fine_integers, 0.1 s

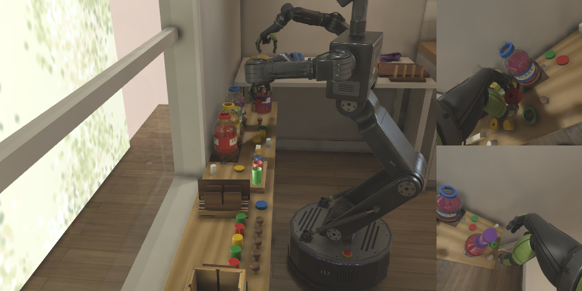R 514 -235 332, -1 1 -100, 99 17 -1, 62, tips 15 8 124, 24 85 125, 6 85 125, -10 40 66, -22 39 60. L 447 29 158, 7 3 -100, -94 -34 -8, 35, tips 15 -19 124, 24 -70 126, 7 -69 125, -10 -40 59, -21 -39 53. Base. Camera -291 1777 825, 44 -79 -44, -88 -47 -4
51401,-23453,33151,-20183,-23929,-8,6208,1493,825,12442,2380,8534,12542,628,8533,12549,-972,3991,6578,-2173,3862,5973,44672,2885,15758,-25150,17671,-660,3490,1509,-1948,12420,2379,-7022,12552,674,-6854,12486,-963,-3995,5894,-2106,-3946,5347,0,0,0

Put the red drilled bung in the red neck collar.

50016,-18178,32229,-19328,-24610,1,6233,1507,808,12441,2379,8553,12542,628,8551,12552,-974,3996,6564,-2156,3855,5973,44560,7870,18358,-25073,17458,-736,1995,1610,-3697,12028,2301,-6042,12258,639,-5985,12196,-973,-4081,5769,-2064,-3963,5269,-7,12,-2
